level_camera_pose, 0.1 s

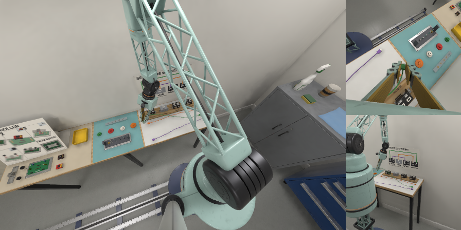R -241 830 475, -30 92 -27, -87 -15 46, 15. Base. Head -17 58. Camera 968, 0 85 53, 100 0 0
R440707369470592473413485546015 B500500500 E500500

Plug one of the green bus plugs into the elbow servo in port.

R439705373485598487405489530000
